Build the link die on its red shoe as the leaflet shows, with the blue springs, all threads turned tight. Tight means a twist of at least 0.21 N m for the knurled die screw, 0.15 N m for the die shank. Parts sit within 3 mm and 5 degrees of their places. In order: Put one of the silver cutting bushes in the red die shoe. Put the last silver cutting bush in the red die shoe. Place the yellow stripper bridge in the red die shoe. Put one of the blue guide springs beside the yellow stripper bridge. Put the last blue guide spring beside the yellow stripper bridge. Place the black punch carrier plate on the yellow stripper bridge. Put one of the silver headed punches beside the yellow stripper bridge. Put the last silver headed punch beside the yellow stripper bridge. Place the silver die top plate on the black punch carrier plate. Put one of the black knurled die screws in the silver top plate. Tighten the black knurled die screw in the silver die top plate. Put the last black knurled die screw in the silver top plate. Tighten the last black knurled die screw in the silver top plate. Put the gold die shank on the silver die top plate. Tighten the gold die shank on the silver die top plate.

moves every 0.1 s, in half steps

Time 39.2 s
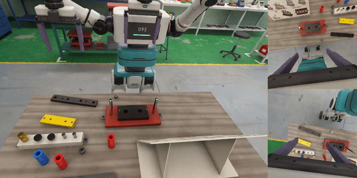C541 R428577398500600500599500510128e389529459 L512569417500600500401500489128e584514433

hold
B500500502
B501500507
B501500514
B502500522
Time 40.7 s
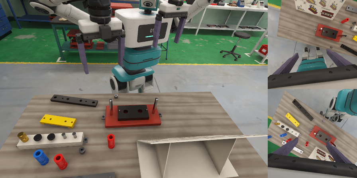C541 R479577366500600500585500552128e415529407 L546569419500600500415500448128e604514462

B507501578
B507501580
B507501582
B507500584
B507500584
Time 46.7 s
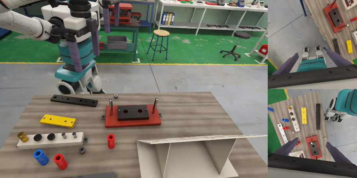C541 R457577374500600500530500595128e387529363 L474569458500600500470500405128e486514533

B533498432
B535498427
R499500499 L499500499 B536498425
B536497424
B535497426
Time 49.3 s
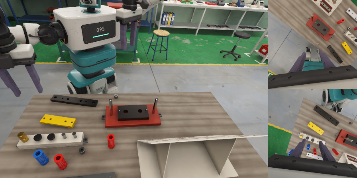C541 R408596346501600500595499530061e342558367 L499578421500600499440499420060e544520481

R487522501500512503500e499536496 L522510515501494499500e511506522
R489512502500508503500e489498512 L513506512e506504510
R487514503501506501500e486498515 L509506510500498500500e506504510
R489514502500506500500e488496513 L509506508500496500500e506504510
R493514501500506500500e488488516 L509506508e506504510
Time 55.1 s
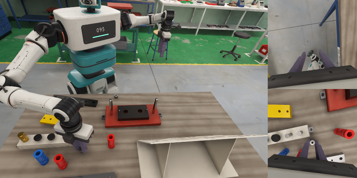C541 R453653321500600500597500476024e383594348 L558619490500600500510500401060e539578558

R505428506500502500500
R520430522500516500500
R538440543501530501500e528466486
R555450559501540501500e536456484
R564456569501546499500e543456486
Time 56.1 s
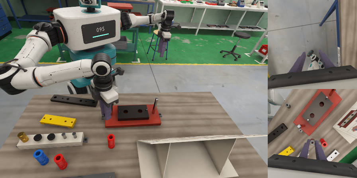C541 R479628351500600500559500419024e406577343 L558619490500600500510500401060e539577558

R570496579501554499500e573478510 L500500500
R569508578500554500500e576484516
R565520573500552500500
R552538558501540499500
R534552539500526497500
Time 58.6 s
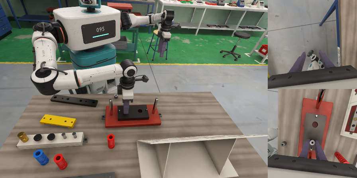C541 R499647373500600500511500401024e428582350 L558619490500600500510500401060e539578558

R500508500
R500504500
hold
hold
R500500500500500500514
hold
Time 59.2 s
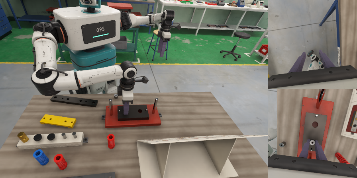C541 R499648373500600500511500401024e428583350 L558619490500600500510500401060e539578558

hold
hold
R500498500
R500484500
R500470503
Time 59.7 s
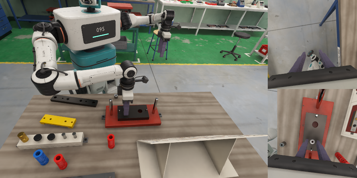C541 R499647373500600500511500401038e428582350 L558619490500600500510500401060e539578558

R492462518
R482464537500500500512
R472474562
R463490581
R459506592
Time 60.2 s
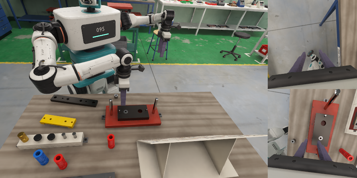C541 R493639386501600499511499401050e428580349 L558619490500600500510500401060e539578558

R459516592
R461524588
R462532584
R471532563
R483528539
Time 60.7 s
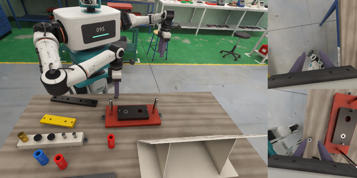C541 R484645407500600499511499401050e433586353 L558619490500600500510500401060e539577558

R492520518503498500500
R498512507
hold
R500502500
hold
hold
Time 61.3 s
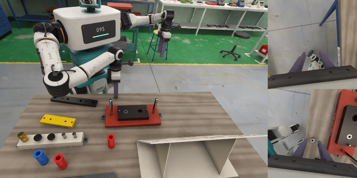C541 R482649411500600500511500401050e434588354 L558619490500600500510500401060e539578558

R499514499
R499528499
R501532499
R500530500
R500518500
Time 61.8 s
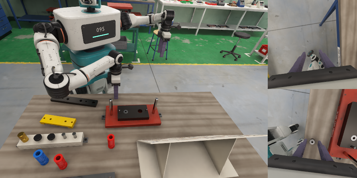C541 R482656411500600500511500401050e433591354 L558619490500600500510500401060e539578558

R500506500
hold
hold
R500500500500500500464
hold
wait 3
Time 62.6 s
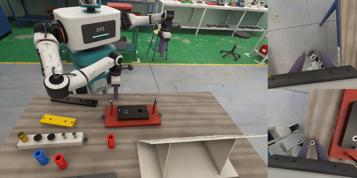C541 R482656411500600500511500401024e432592354 L558619490500600500510500401060e539578558

hold
R500498500
R500484500
R503468497
R516456485
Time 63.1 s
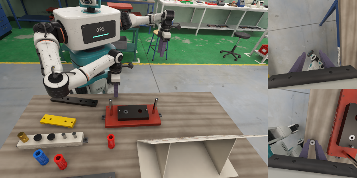C541 R482653410500600500511500401024e433590354 L558619490500600500510500401060e539578558

R534450469
R553454451
R563460439
R569468433
R572474431
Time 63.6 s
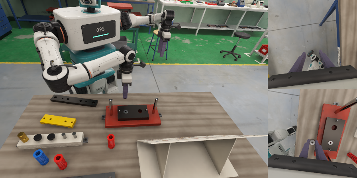C541 R499641395499600501511501401024e436582353 L558619490500600500510500401060e539578558

R574482429
R574486429
R571494432
R565504437
R544514456
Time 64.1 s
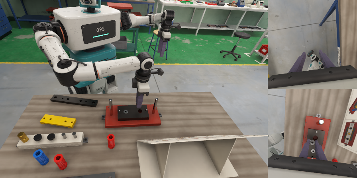C541 R517639377499600501511501401024e444578358 L558619490500600500510500401060e539578558

R524520476
R510518491
R503512497
hold
hold
hold
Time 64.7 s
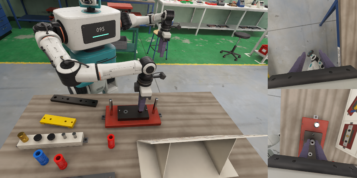C541 R519643375500600500511500401024e445579359 L558619490500600500510500401060e539578558

R500500500
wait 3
R500502500
R499506499
R499510499
R499510499
R500510500
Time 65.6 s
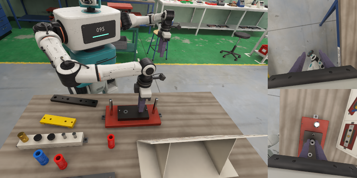C541 R519644375500600500511500401024e445580359 L558619490500600500510500401060e539578558

R500512500
R500512500
R500510500
R500510500
R500510500
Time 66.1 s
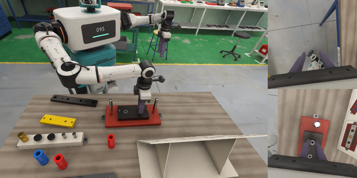C541 R519647375500600500511500401024e445581359 L558619490500600500510500401060e539578558

hold
hold
hold
R500500500500500500515
hold
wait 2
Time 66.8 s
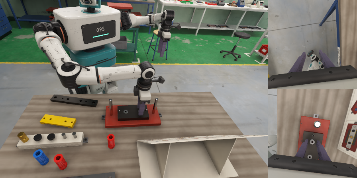C541 R519648375500600500511500401039e445582360 L558619490500600500510500401060e539578558

hold
hold
R500492500
R500478500
R494456500
R482430497500502500500
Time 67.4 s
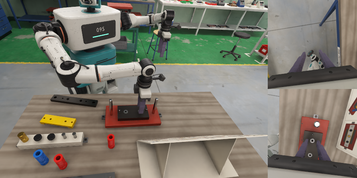C541 R518643375500600500511500401039e445579359 L558619490500600500510500401060e539578558

R463418495500504500538
R441422491500504500500
R423436488501504501500
R410452486501506501500e427474460
R405466486500506503500e417470461
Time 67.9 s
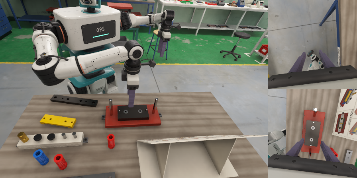C541 R501624372501600500507500400077e431571350 L558619490500600500510500401060e539578558

R399476485500506503500e410478468
R396484485501506501500e407488473
R396492485503506503500
R396498485503506503500
R395504487500508503500
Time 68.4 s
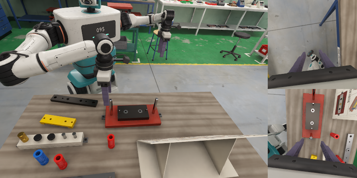C541 R477620369501600500502500400077e404568343 L558619490500600500510500401060e539578558

R396510485500508503500
R396514485503506503500
R396518485503506503500
R396524485501506501500
R399530485501506501500
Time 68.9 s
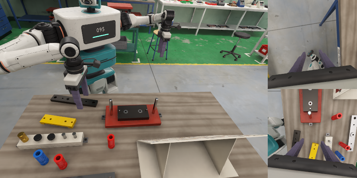C541 R448623365501600500496500400077e373570347 L558619490500600500510500401060e539578558

R402534486500506503500
R406540487500506503500
R410546486500506500500
R416556486500506500500
R427568490
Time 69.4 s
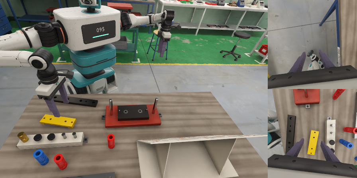C541 R420636361501600500490500401077e345569364 L558619490500600500510500401060e539578558

R445568492499502501500
R466556495
R485540498500502500500
R496522498
R500510500
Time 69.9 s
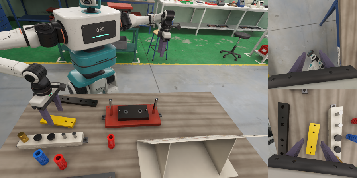C541 R412650359500600500488500401077e339567370 L558619490500600500510500401060e539578558

hold
hold
hold
R501518499
R504536499
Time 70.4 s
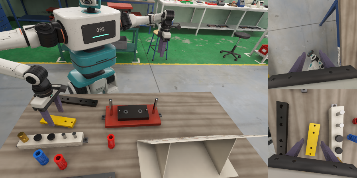C541 R412653359500600500488500401077e339568370 L558619490500600500510500401060e539578558

R503542500
R500538500
R500524500
hold
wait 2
R500500500500500500463
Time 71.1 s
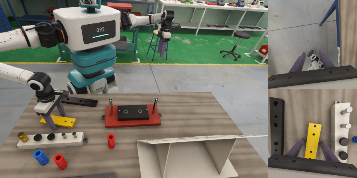C541 R413659359500600500488500401077e341569367 L558619490500600500510500401060e539578558

hold
hold
hold
hold
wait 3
R500490500
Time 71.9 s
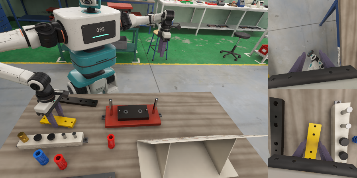C541 R413659359500600500488500401050e341569367 L558619490500600500510500401060e539578558

R500472500
R514446501
R535422506500498500500
R556410509500496500500
R570412510500494500500
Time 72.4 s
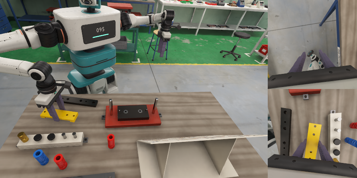C541 R419645360500600500489500401050e344570364 L558619490500600500510500401060e539578558

R580422512500494500500
R586430512499494499500e590502436
R590434514499494499500
R590436514499494499500
R593442514500494500500
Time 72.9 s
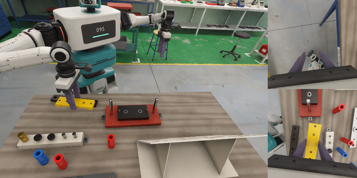C541 R442626364499600500495500400050e370571348 L558619490500600500510500401060e539577558

R595444514500494500500
R598448514500494497500
R600452516500492497500e603464489
R600458516499492499500e599454497
R602464516499492499500e597450507
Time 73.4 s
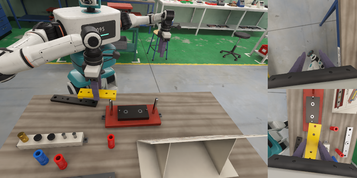C541 R469613368499600500501500400050e401564343 L558619490500600500510500401060e539577558

R605472516500494497500e594454516
R608482516500494497500e594470521
R605498516499492499500e596488527
R602516516499492499500e592502531
R591542513500494497500e576518529
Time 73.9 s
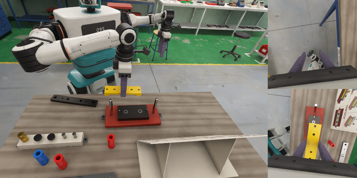C541 R498612372499600500508500400050e428558349 L558619490500600500510500401060e539578558

R570568510500496497500e554530522
R546588507
R524598503499498499500
R508590501
R501568499
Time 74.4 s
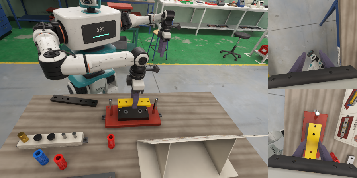C541 R509635374499600500511500401050e438568353 L558619490500600500510500401060e539578558

R499540499
R497518500
R497504500
R499498501
R500496500
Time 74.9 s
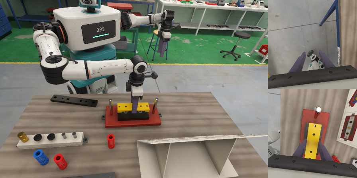C541 R509642374500600500511500401050e437572353 L558619490500600500510500401060e539578558

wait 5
R499494501
hold
hold
hold
R499500501
R499508501
R499512501
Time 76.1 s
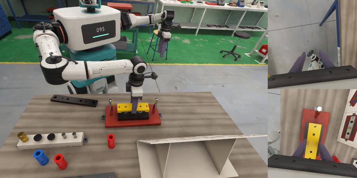C541 R509642374500600500511500401050e437572353 L558619490500600500510500401060e539578558

R500514500
R499516501
R499518501
hold
R499500501
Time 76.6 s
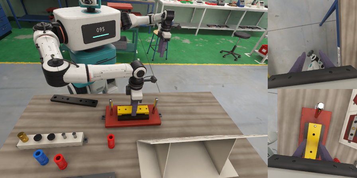C541 R509648374500600500511500401050e437575353 L558619490500600500510500401060e539578558

hold
hold
R499500501500500500513
hold
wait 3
R499502499
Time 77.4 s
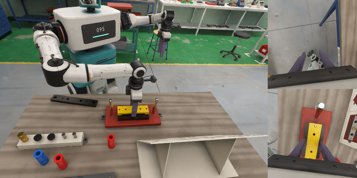C541 R509647375500600500511500401063e437575353 L558619490500600500510500401060e539578558

R499492499
R500474500
R500450500
R499426499
R485414489500500500497
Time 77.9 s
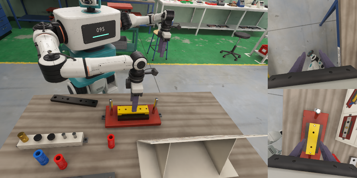C541 R508635374500600500511500401063e437570353 L558619490500600500510500401060e539578558

R465420475
R444436461
R431452452
R421466444
R417478443
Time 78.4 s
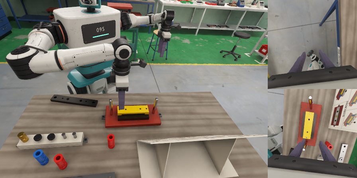C541 R491620362501600500511500401063e420563346 L558619490500600500510500401060e539578558

R416486441
R413492441
R413496441
R414500440
R414504440
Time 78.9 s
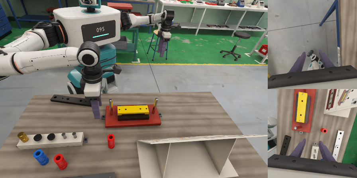C541 R467619345501600500511500401060e395564343 L558619490500600500510500401060e539578558

R414508440
R414510442e418502513
R416512441
R414516440
R414518440
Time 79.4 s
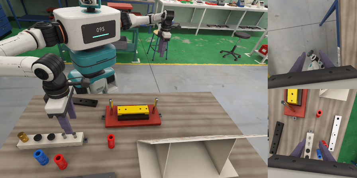C541 R444623329500600500511500401060e373566347 L558619490500600500510500401060e539578558

R416522441
R419524441
R420528443
R423534446
R435536454
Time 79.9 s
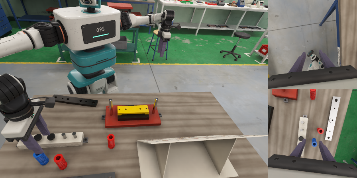C541 R422630314500600500511500401060e359569353 L558619490500600500510500401060e539578558

R454534469
R475526484
R492516494
hold
R500502500
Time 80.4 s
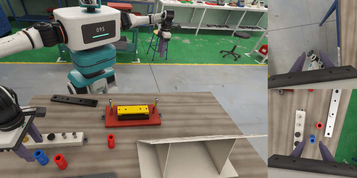C541 R417635310500600500511500401060e357570355 L558619490500600500510500401060e539578558

hold
hold
R500512500
R499528499
R499544499
R499552499
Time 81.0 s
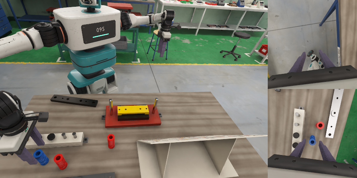C541 R417643310500600500511500401060e357571355 L558619490500600500510500401060e539578558

R500546500
R500534500
R500518500
hold
hold
hold
